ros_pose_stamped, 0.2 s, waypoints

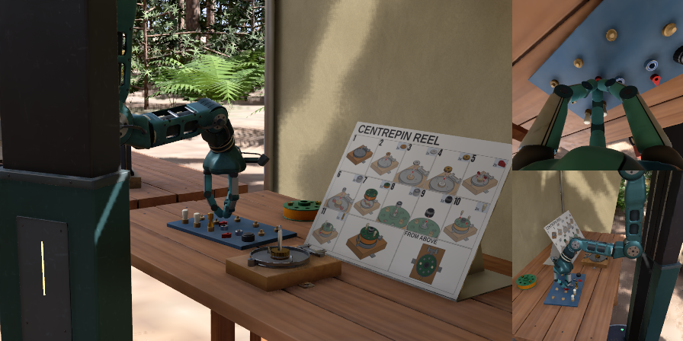R 356 -82 46, 0 0 -100, -100 -1 0, 0, tips 0 -9 153, 7 4 154, -7 4 154. Base. Camera -1225 -934 477, 88 43 -18, 44 -90 1
pose: {position: {x: 0.3561, y: -0.0823, z: 0.0458}, orientation: {x: -0.710, y: 0.704, z: 0.000, w: 0.003}}
gripper: {position: 0.0001}
thumb: {thumb_x: 0.0000, thumb_y: -0.0089, thumb_z: 0.1532}
index: {index_x: 0.0070, index_y: 0.0041, index_z: 0.1541}
middle: {middle_x: -0.0069, middle_y: 0.0040, middle_z: 0.1543}
base: {forward: 0.0000, left: 0.0000, turn_left: 0.000}

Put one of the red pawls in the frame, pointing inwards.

pose: {position: {x: 0.3561, y: -0.0824, z: 0.0459}, orientation: {x: -0.710, y: 0.704, z: 0.000, w: 0.003}}
thumb: {thumb_x: 0.0000, thumb_y: -0.0033, thumb_z: 0.1511}
index: {index_x: -0.0009, index_y: -0.0009, index_z: 0.1501}
middle: {middle_x: 0.0010, middle_y: 0.0000, middle_z: 0.1503}
base: {forward: 0.0000, left: 0.0000, turn_left: -0.001}
